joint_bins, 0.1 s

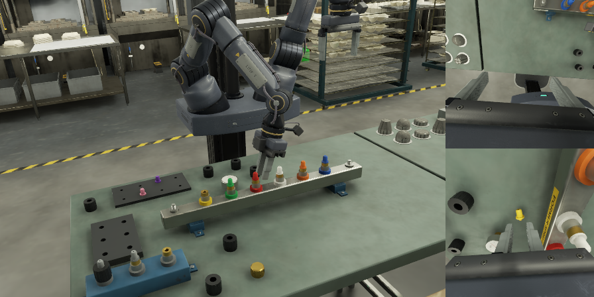R joints -15 58 0 89 -47 53 -45, 508 -124 888, 2 -28 -96, 100 10 0, 23. L joints -12 7 4 97 -20 82 19, 395 208 1185, 0 0 -100, 0 -100 0, 110. Torso joints 585. Base. Camera 1429 -552 1437, -86 29 -41, 34 94 -7

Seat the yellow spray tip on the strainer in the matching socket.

128 130 126 131 123 121 127 54 128 128 128 128 128 128 128 255 128 128 128 128
